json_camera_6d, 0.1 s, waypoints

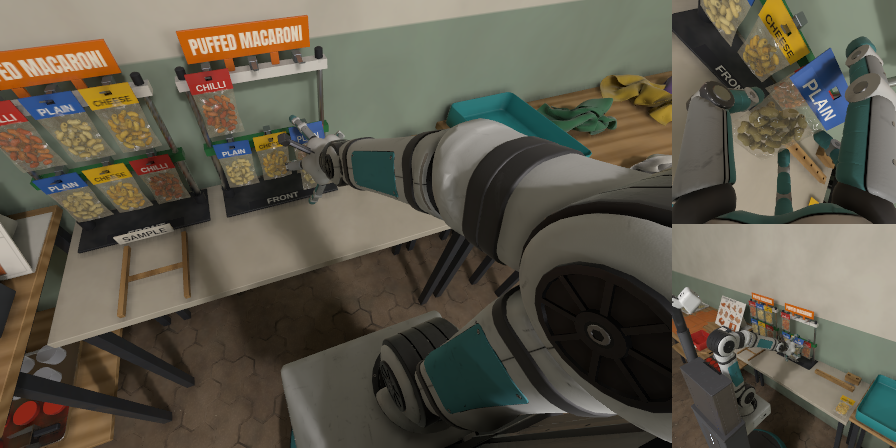R -50 -158 726, -29 -23 93, 93 -27 23, 82, tips 0 -50 146, 98 -32 141, 29 40 146, -29 39 147, -97 -32 141. Base. Camera 680, 0 -61 -79
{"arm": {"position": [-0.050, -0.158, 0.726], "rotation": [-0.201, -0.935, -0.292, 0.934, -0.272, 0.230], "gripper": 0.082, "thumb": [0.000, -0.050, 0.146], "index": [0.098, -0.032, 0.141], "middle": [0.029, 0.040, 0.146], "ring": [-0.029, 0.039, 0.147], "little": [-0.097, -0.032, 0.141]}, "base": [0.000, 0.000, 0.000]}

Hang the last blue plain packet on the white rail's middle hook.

{"arm": {"position": [-0.065, -0.195, 0.705], "rotation": [-0.140, -0.864, -0.484, 0.936, -0.275, 0.219], "gripper": 0.068, "thumb": [0.000, -0.046, 0.146], "index": [0.097, -0.032, 0.141], "middle": [0.028, 0.037, 0.146], "ring": [-0.027, 0.037, 0.146], "little": [-0.097, -0.032, 0.140]}, "base": [0.000, -0.001, 0.000]}
